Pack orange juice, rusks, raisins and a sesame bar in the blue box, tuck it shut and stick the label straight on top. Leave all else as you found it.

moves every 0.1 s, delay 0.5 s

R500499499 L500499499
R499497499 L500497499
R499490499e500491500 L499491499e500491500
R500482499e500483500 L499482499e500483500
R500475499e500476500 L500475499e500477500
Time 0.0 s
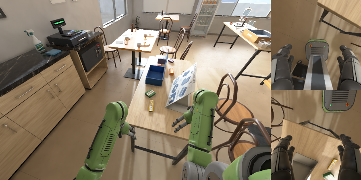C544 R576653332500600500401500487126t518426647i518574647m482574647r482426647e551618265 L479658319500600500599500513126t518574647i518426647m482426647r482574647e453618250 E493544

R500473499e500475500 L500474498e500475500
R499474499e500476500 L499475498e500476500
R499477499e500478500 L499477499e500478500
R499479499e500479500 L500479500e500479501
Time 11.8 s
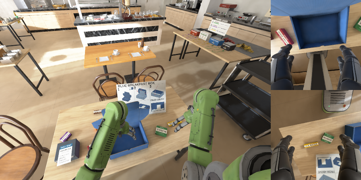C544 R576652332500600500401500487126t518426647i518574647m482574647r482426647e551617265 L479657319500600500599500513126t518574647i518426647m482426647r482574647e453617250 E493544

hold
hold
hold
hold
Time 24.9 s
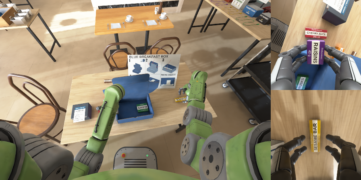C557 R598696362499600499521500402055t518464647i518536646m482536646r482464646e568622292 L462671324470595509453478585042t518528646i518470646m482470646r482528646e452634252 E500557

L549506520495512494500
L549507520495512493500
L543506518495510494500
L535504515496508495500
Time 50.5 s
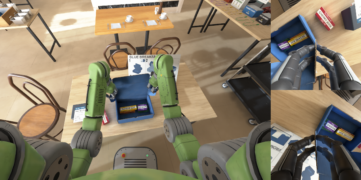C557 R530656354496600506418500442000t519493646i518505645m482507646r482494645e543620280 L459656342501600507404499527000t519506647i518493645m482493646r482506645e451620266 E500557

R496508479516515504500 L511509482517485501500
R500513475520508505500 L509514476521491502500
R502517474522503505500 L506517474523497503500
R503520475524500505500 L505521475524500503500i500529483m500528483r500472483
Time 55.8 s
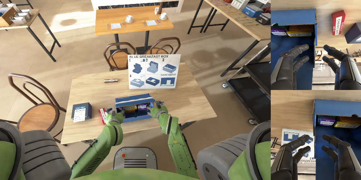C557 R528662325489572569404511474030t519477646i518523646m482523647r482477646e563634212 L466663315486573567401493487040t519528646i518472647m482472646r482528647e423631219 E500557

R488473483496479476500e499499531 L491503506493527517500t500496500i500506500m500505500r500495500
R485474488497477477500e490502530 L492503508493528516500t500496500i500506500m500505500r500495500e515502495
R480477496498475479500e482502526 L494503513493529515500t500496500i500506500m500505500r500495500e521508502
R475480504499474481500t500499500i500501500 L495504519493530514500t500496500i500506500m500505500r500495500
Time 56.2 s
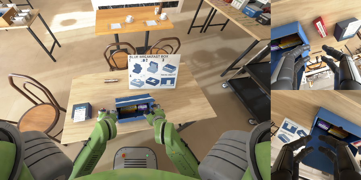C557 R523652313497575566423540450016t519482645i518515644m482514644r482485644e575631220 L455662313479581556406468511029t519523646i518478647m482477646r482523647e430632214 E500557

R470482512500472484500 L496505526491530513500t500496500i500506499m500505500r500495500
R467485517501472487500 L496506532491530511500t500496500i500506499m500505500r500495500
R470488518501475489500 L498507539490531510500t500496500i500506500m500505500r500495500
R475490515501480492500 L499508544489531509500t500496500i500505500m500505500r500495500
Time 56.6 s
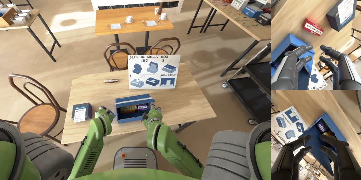C557 R517641308501578563460558429025t519480647i518521647m482520647r482480647e572631232 L452664316483582555428452550017t519518646i518485647m482483646r482517647e437633213 E500557

R486494509501488496500 L500508548489531507500t500496500i500504500m500505500r500495500
R495497503501495499500 L501508550489531506500t500496500m500505500r500495500
R500500500 L503508548489531506500t500496500m500505500r500495500
L505509543490531505500t500495500
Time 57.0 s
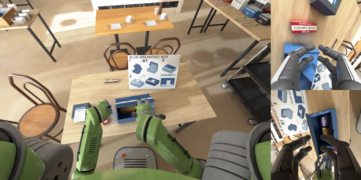C557 R504635314493578562503563422025t519479647i518521646m482521647r482480647e560630239 L451667329492587549466452581005t519513646i518492646m482488647r482511647e447637227 E500557

L506511536491532503500t500498499i500505498m500504498r500495498
L507512530492532502500t500496498i500507497m500507497r500492497
L507512523494533501500m500508497
L509513516495533500500m500507497
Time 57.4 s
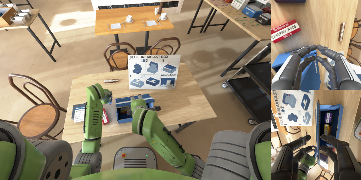C557 R500634316489578562514563423025t519479647i518521646m482521647r482480647e558630241 L452671349503594534510466593000t519509647i518494647m482493647r482507647e450637255 E500557

L510514509495533498500r500493497
L511514504496533497500m500507497
L511515502496532496500
R500499499 L512514501496532496500m500506498r500494497
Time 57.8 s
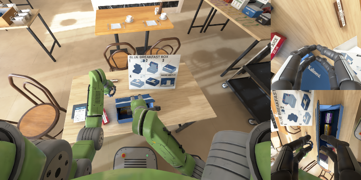C557 R500634316489578562513563424025t519479647i518521646m482521647r482480647e558630240 L454676363512598518553478582000t519508647i518495647m482494647r482506647e449632276 E500557

L510512501497529497500m500506498
L508510500497523497500m500506497
L505506500498514498500i500505498
hold
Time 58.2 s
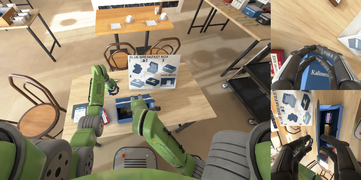C557 R500634315489578562513563424025t519479647i518521646m482521647r482480647e558630240 L458682365520598505582480554000t519508647i518495647m482494647r482506647e448628284 E500557

Lt500497498m500505497
L500499498r500495497
hold
Lt500497499
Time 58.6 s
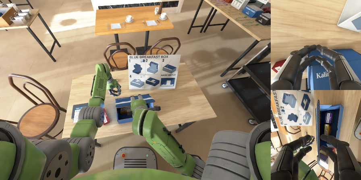C557 R500634315489578562513563423025t519479647i518521646m482521647r482480647e558630240 L463688365524596490595478520000t519508647i518495647m482494647r482506647e449623295 E500557

R500505499502500500500 L501501498m500505498
R499513498507500501500 L501505495
R498518500508499502500 L502508492
R497520507506499501500 L503508491
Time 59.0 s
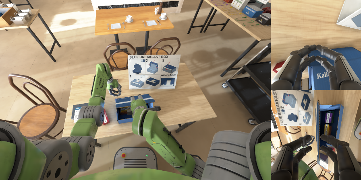C557 R500634315489578562513563424025t519479647i518521646m482521647r482480647e558630240 L463688366524596490596478519000t519508646i518495647m482494646r482506647e449623295 E500557

R497518513t500505500i500495500m500494500r500505500 L503509491m500504498
R497516513 L502509492i500504498r500496498
R498510509t500505500r500505500 L501507493500499500500
R499504504t500505500i500495500m500494500r500505500
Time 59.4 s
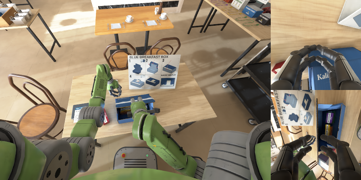C557 R500638316488573567513568428025t519479647i518521646m482521647r482480647e562633238 L463690364524596490596478519000t519508646i518495647m482494646r482506646e449625293 E500557

Rt500505500i500495500m500494500r500505500
Rt500505500i500495500m500494500r500505500
R501501497504500501500t500505500i500495500m500494500r500505500 Lt500498498
R501503496510500502500t500505500i500495500m500494500r500505500
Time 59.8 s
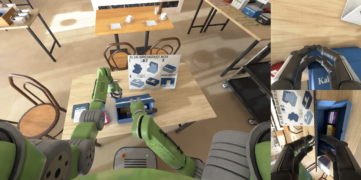C557 R498645321488572569513570430017t519483647i518517646m482516647r482483647e561635238 L464693361524596490596478520000t519508646i518495647m482493646r482506646e449626291 E500557

R502507494515501503500t500505500i500495500m500494500r500505500 Lt500498499
R502510492519500503500t500499500i500495500m500498499r500501500
R502512492521500504500t500504498i500495498m500493497r500506497
R502513493522500504500t500514493i500484491m500481490r500519490
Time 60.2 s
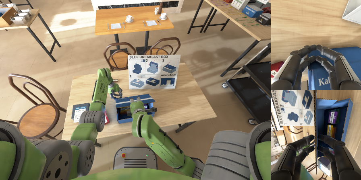C557 R498645321487570570513571431005t519490647i518511647m482510647r482489647e562636237 L464693361524596490595478520000t519508646i518495646m482494646r482506646e449627290 E500557

R501514494522500504500t500522488i500476485m500472483r500530482 L500500500r500496498
R501515495522500504500t500524487i500473483m500469481r500533480 Lm500503498
R501516497522500504500i500475484m500470481
R500516498523500504500t500524487i500475485m500471482
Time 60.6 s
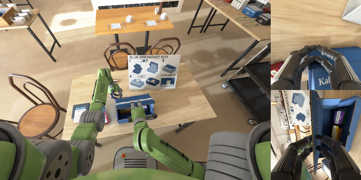C557 R499648320486553584510585448001t519490647i518507647m482507647r482490648e572636235 L464693361524596490595478520000t519508646i518495646m482494646r482506646e449627290 E500557

R499518500523500504500
R498520502522500504500
R498523505521500504500
R497525509519501504500t500523487i500474484m500471482 Lr500498499
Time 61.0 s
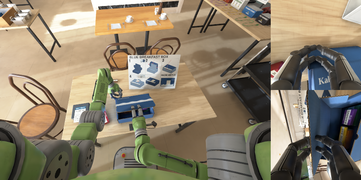C557 R499653318483520597503598481000t519491647i518504645m482505646r482492646e584636238 L464693361524597490595478520000t519508646i518495646m482493646r482506646e449627291 E500557

R495524513517501503500
R495521516514501502500i500473482m500470481r500531481
R496515513509500502500i500471480m500469479
R497507507504500501500
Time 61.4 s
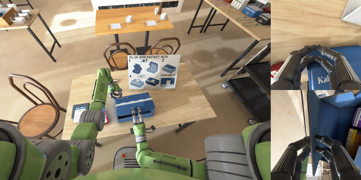C557 R499659318482487598498599513000t519491647i518504645m482504645r482491646e580640239 L463693362524597491596478520000t519508646i518495646m482491646r482504645e449627291 E500557

Rt500510495i500483491m500482491r500517493
Rt500499500i500499500m500499500r500501500
R499501503498501499500i500501500m500500499r500499500
R499501502t500499500m500501499r500499500
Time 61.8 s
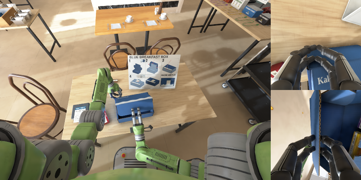C557 R498667322483466592493594534000t519493645i518507646m482506647r482492645e568645239 L463693362524597491596478520000t519508646i518495646m482491646r482504645e449627291 E500557

Rt500499500i500501499m500501499r500499500
Rt500498500i500502500m500502500r500499500
Rt500492500i500510500m500511500r500492500
Rt499485500i500515500m500516500r500485500
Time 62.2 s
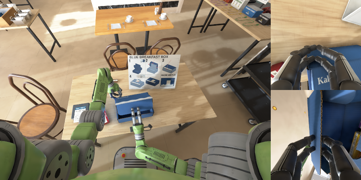C557 R498667322483465592493594535000t519492646i518508647m482507648r482491646e566645239 L463693362524597491596478520000t519508646i518495646m482491646r482504645e449627291 E500557

Rt499478499i500518500m500519500r500478499
Rt499474498i500519500m500520500r500475498 Li500503498
Rt500475497i500518500m500518500r500475497
Rt500481497r500481498
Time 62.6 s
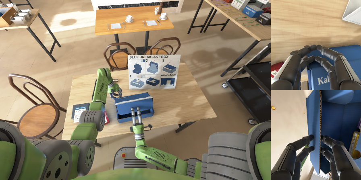C557 R498668323483466592494594534008t519486647i518511647m482510647r482486646e567645239 L464693361524597491596478520000t519508646i518495646m482491646r482504645e449627290 E500557

Rt500498501
Rt500503502i500498499m500498499r500496500
R500499499t500516502i500483497m500483497r500519501
Rt500523499i500470493m500470493r500535498
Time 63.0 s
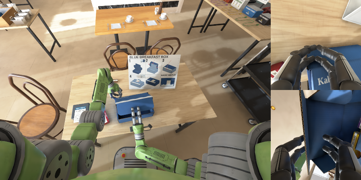C557 R498668323483466592494594534059t518457645i518532647m482533647r482457645e567645239 L464693361524597490595478520000t519508646i518495646m482492646r482505645e449627290 E500557

Rt500527496i500467489m500467489r500541494
Rt500515497i500482494m500482494r500525496
Rt500512498i500490499m500490499r500517497
Rt500504501i500500504m500500504r500507500
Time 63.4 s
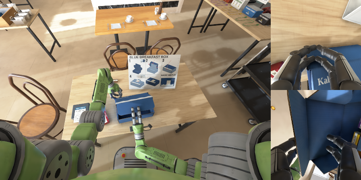C557 R498668323483466593494594534064t518454646i518534646m482534646r482450645e567645239 L464693361524597490595478520000t519508646i518495646m482492646r482505645e449627290 E500557

Rt500490503i500526508m500526508r500487504
Rt500480504i500532507m500532507r500477505
R501498498498500500500t500477502i500530504m500530504r500473503
R501494495496500499500t500483500r500480500
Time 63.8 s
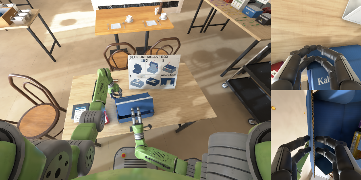C557 R498667323483466592494594534011t518478643i518505638m482505638r482480643e567645239 L464693361524597490595478520000t519508646i518495646m482492646r482505645e449627290 E500557

R501492492494500499500t500490500r500491499
R502491491494500499500t500496500r500504499
R502489490495500499500t500503500r500508499
R502489490495500499500t500508500r500508500
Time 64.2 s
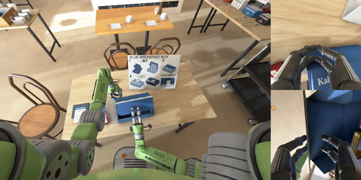C557 R498667323483467593494594533054t518462647i518532647m482532647r482461648e567645239 L464693361524596490595478520000t519508646i518495646m482492646r482505645e449627290 E500557

R502488488493500499500t500508500
R503487484489500498500 Li500504499
R503486481486500497500
R503485480485500497500r500501500
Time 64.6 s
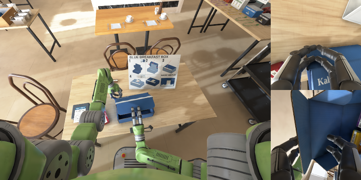C557 R499664320483474595495597525070t518452647i518539646m482539646r482455647e572643238 L464693361524596490595478520000t519508646i518495646m482492646r482505645e449627290 E500557

R503484481483501497500
R503483482481501497500 Li500504498
R502482485477501496500
R502480489473500495500
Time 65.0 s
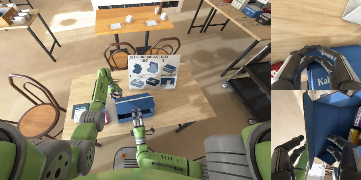C557 R500659313482491598499600509062t518461647i518539646m482539646r482460647e583639242 L464693361524596490595478520000t519508646i518495646m482492646r482505646e449627290 E500557

R501479494471500495500
R500478499471501495500
R498478505471501495500
R496477512471500495500
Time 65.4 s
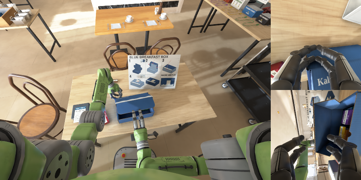C557 R501653306483520596504598480062t518461647i518539646m482539646r482461647e588635248 L464693361524596490595478520000t519508646i518495646m482492646r482505646e449627290 E500557

R495479519471499495500
R495480524471499494500
R494484528472500495500
R494490532475500496500
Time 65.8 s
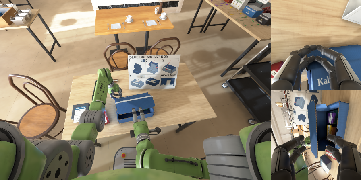C557 R501646306487560579510580441062t518461647i518539646m482539646r482461647e580635240 L464693361524597490595478520000t519508646i518495646m482492646r482505646e449627290 E500557

R494494534477500496500
R495498534479499496500
R495500532481500497500
R497500521489500498500
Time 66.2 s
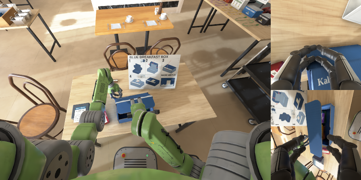C557 R500639313491585552515553416062t518461647i518539646m482539646r482461647e558633241 L464693361524596490595478520000t519508646i518495646m482492646r482505646e449627290 E500557

hold
hold
hold
hold
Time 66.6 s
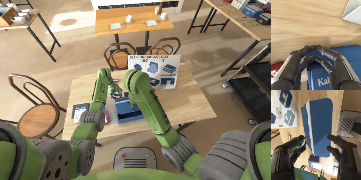C557 R497638327497598520517520404062t518461647i518539646m482539646r482461647e540618258 L464694361524597490595478520000t519508646i518495646m482492646r482505646e449627290 E500557

R500500499500500500500 Li500503499
R500500499
L501499499
hold
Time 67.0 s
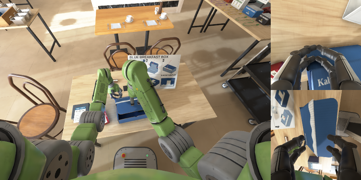C557 R497638330498599514518514403062t518461647i518539646m482539646r482461647e536612265 L464693361524597490595478520000t519508646i518495646m482492646r482505646e449627289 E500557

hold
hold
R503511498500498500500
R505521498500496500500
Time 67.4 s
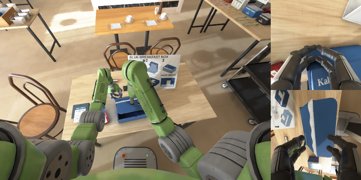C557 R497638330498599514518514403062t518461647i518539646m482539646r482461647e536612265 L464693361524596490595478520000t519508646i518495646m482492646r482505646e450627289 E500557

R505525498e505516495
R503522498e505511495
R502521496e505509493
R501520495e504510493 Le500498501
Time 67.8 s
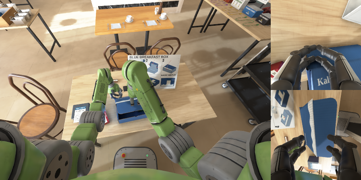C557 R497640330498599514519514403062t518461647i518539646m482539646r482461647e537614264 L464693361524597490595478520000t519508646i518495646m482492646r482505646e450627290 E500557

R501521495
R501521496
R500522499501500501500 L500500499i500504498
R500522501502500501500
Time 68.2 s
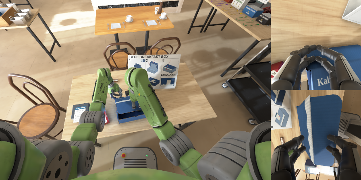C557 R498648329497599513521514403062t518461647i518539646m482539646r482461647e538618262 L464693361524597490595478520000t519508646i518495646m482492646r482505646e449627289 E500557

R500521504503500501500
R499520506503500500500m500498501
R499520505504500501500i500498501
R500521502506500501500
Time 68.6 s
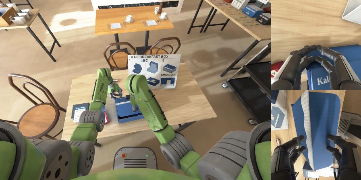C557 R499657328497599513521514403062t518461647i518539646m482540646r482461647e540622260 L464693361524596490595478520000t519508646i518495646m482492646r482505646e449626290 E500557

R501520497511500502500i500496500m500495500
R502520493514500503500i500495500
R502518491514500503500m500494500
R502516491512500503500i500496500
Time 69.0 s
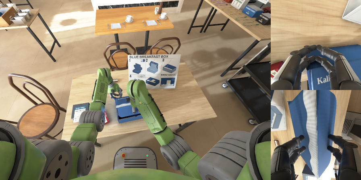C557 R498667330496599517521517404064t518461647i518542646m482542647r482461647e541629259 L464693361524597490595478520000t519508646i518495646m482493646r482506646e449626290 E500557

R502510494m500495500
hold
R500501499501500500500t500502500
Rt500503500m500495499
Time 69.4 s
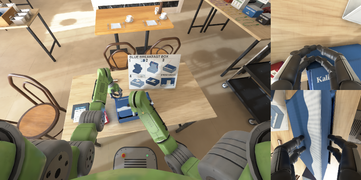C557 R498675329493594532520533408063t518460647i518540647m482541647r482461647e547635249 L464693361524597490595478520000t519508646i518495646m482493646r482505646e449626290 E500557

Rr500503500 Li500503499
R501501499499500500500
R502505495496499499500t500504500
R503509490492498498500m500495500 L500498500
